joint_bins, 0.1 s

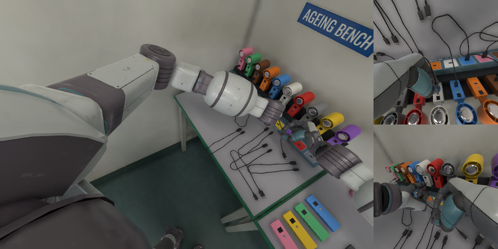R joints 57 54 -76 108 17 -32 112, 678 -113 122, 18 68 -71, 97 -25 0, 0, tips 24 43 133, 30 59 133, 9 56 79. L joints 78 24 -99 90 19 -52 -87, 805 -45 132, 98 -16 -9, 12 16 98, 0, tips 21 -47 153, 25 -69 155, 9 -56 78. Torso joints 554. Base. Camera 108 39 743, 48 31 -82, 54 -84 0

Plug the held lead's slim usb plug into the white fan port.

128 128 128 128 128 128 128 0 128 128 128 128 128 128 128 128 128 128 127 128 127 128 128 128 0 128 128 128 128 128 128 128 128 128 128 128 128 128
